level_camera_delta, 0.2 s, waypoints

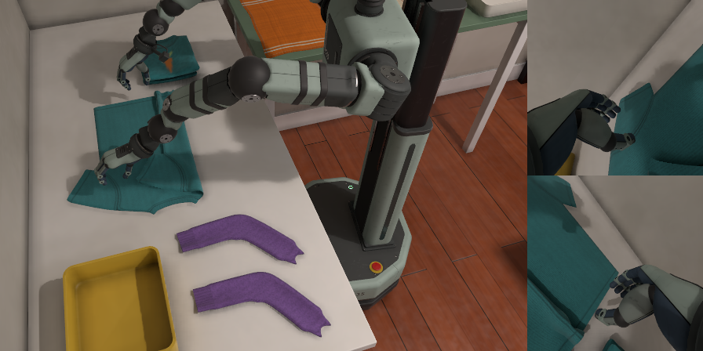R -372 917 1124, 5 100 2, -96 5 -29, 40, tips 13 13 104, 17 65 105, 3 66 105, -10 66 102. L -383 954 804, -29 96 -8, 91 30 28, 40, tips 13 -13 105, 17 -65 105, 3 -66 106, -10 -66 103. Base. Camera 1001, 0 76 64, 100 0 0

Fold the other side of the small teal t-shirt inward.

R500500500500500500499t500500500i500500500m500500500r500499500 L497482500501500497501t500500500i501499500 B500500500
